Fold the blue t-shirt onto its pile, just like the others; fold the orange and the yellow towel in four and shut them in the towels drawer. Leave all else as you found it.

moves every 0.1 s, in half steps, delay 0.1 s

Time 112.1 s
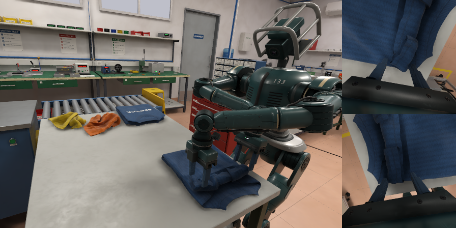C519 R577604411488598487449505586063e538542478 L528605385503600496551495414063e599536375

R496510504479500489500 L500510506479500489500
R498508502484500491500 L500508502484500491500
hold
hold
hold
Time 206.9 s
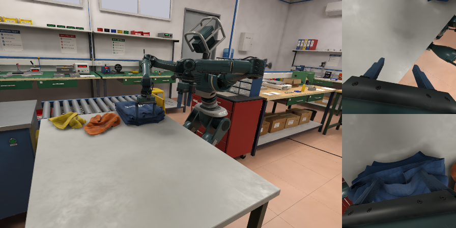C519 R462604543500600500414500450110e457523613 L520571491492600496564508577077e596514473

R498478506
R493486514
R487496521
R485500521
R491504518502498500500
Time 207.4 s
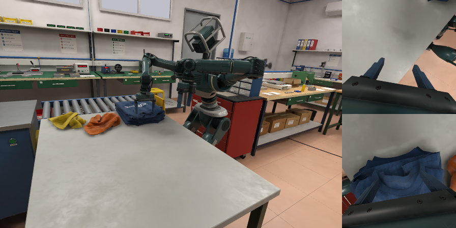C519 R461600546500600500414500450110e456520617 L520571491492600496564508577077e596514473

R495514512
R498524506
R498524502
R500520500
R500514500
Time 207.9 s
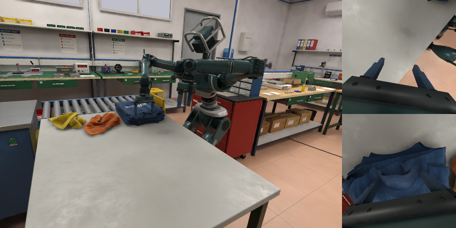C519 R459604549500600501414500449110e455522618 L520571491492600496564508577077e596514473

hold
hold
R500500500
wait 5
R500502500
R500504500
hold
R500504500
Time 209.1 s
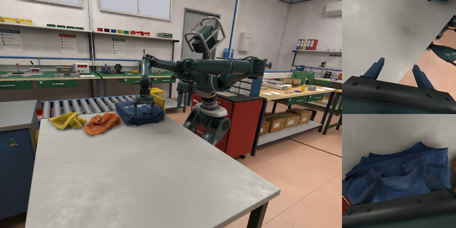C519 R459606549500600501414500449110e455523618 L520571491492600496564508577077e596514473

R500504500
R500504500
hold
hold
R500504500
hold
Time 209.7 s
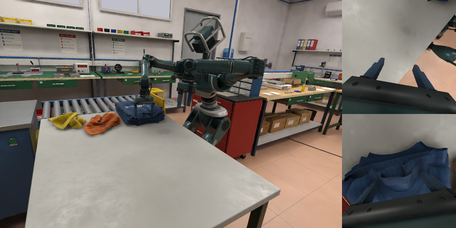C519 R459606549500600501414500449110e455523618 L520571491492600496564508577077e596514473

R500502500
hold
R500502500
hold
hold
hold
R500504500
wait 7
R500504500
hold
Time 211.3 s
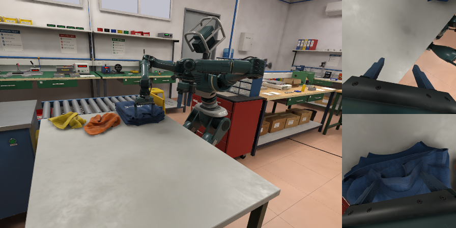C519 R459607549500600501414500449110e455524618 L520571491492600496564508577077e596514473

R500502500
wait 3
R500502498
R502502496
R502502496
R502504496
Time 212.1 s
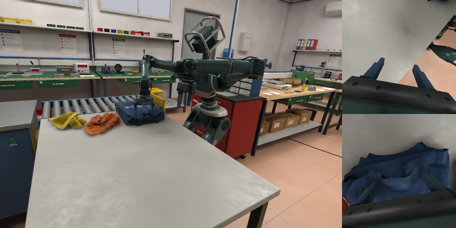C519 R460607549500600501414500449110e455524617 L520571491492600496564508577077e596514473

R502504496
R502502494
R504502494
R504504494
R504502494
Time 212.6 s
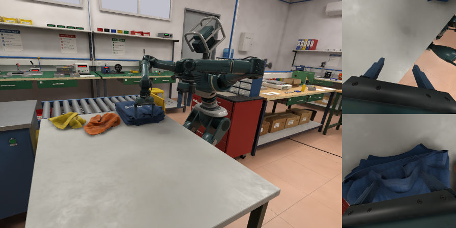C519 R460607548500600501414500449110e455524616 L520571491492600496564508577077e596514473

R504502494
R504502494
R504504494
hold
hold
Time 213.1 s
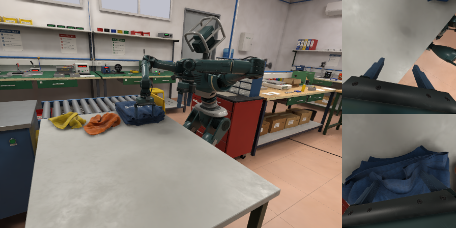C519 R461607547500600501414500449110e456524615 L520571491492600496564508577077e596514473

hold
R502504498
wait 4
R500484498 L496500500500494500500
R500464498498502498497 L490498501500484502500
R496446500 L482494505500476504500
R492436502496506500497 L476492507500472504497
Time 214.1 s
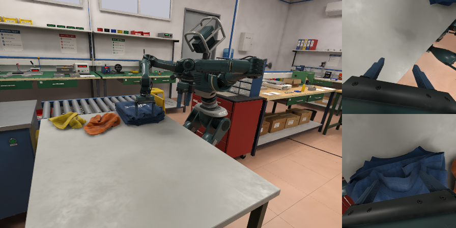C519 R461603546500600500414500450107e456523616 L518570491492600495557509582077e595514473

R488436503494516504500 L470494506500472506500
R484444507494528506494 L466494504499474510500
R477450509494532506500 L462494502499476512500
R471454510492534506494 L458494500499476512497
R465458512492534506500 L452496499499476512500
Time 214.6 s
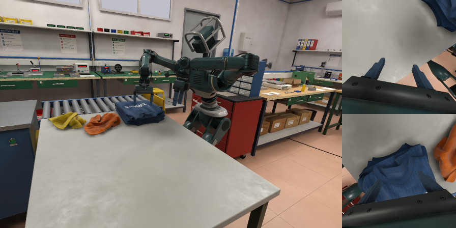C519 R456587548496600495405495468094e455514622 L509569493486599492535512593071e589510474

R461460514494532508494 L450496499499476512500e465480508
R459464514494532508500 L448496499499476512500e461478510
R457468514492532506494 L446496499499476512496
R455472515492534506500 L446498499499476512500
R457476516494534508496e505480518 L446498501499476512500
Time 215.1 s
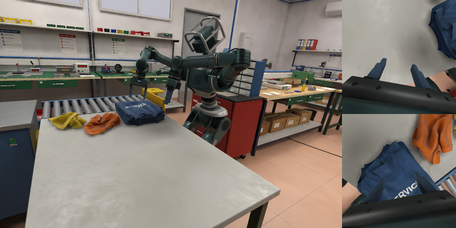C519 R446577552488599490401488499080e456508630 L495568492478597487511515598067e579505476

R459480514492532506500e505482518 L448498501501478512500
R461484514490532503497 L450500503501480512497
R461488514490532503500 L448500503501480510500
R461488514488532503497 L448500505503482510500
R461488514488532503500 L448500507503482512500
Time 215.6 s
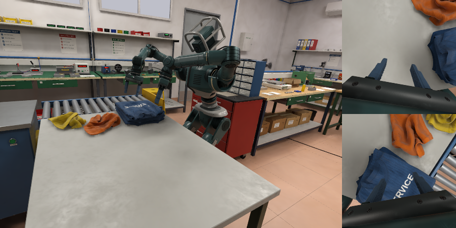C519 R436573555481597487405485528073e456505635 L482567493472594483491515599064e568503478

R461488514488530501496 L448500507503482512497
R461490514486530501500 L445500509501482512500e457492518
R459492516486532501497 L443500509503482512500e457492520
R459492516488532501500 L445500511503482510500
R457492514488532503497 L445500511503482510497
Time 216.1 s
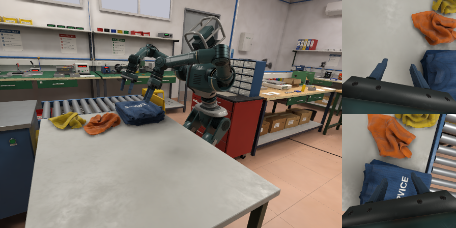C519 R425570559475595481418490556063e456504641 L468567495465592481473510596061e557502482

R457492514488532503500 L443500511503482512500
R457494516488532501497 L443500511501482512500
R457496516486530501500 L441500513501482512500
R459498516488530503500 L443500513503484510497
R465498512490526501500 L453500511504486508500
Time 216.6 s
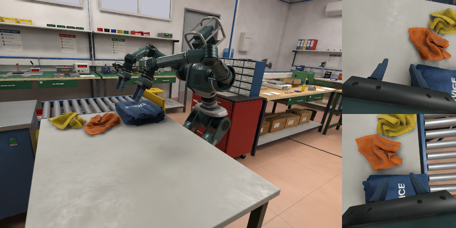C519 R413568564467592478440498580057e455505645 L451567498459588476455503589055e544503489

R476498507492518502500 L467500508502490508500
R488500503 L482500503
L494498502500498502500
R500500500500500500500 L500500500
hold
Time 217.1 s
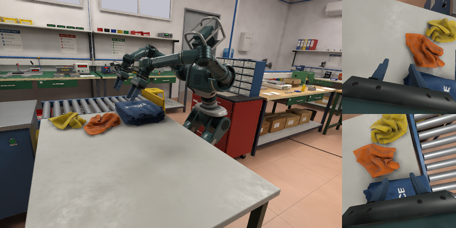C519 R408568565464591478449501586057e455505646 L445567500457586474449500586055e538504492

B501500500
B509503500
B524507500
B537510500
B542511500
B536510500
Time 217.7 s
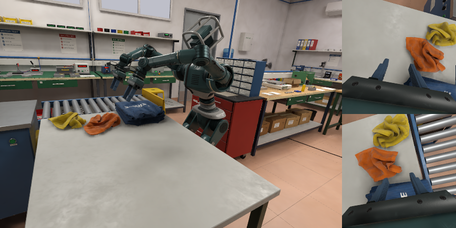C519 R404567561464590478449501586057e449505640 L441567495456586474449500586055e532504486

B521506500
hold
hold
hold
hold
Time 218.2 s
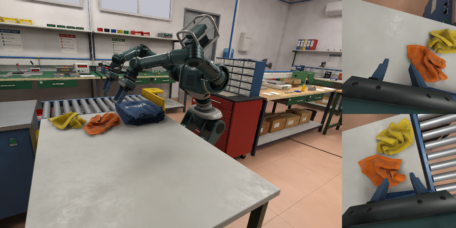C519 R395568551464591478449501586057e441505632 L431567486457586474449500586055e525504478

hold
hold
hold
R494508494500502502497 L488508501500500502500
R489516489498504504500 L474516501498502504500
R481528483498508506500 L460528502496502506500
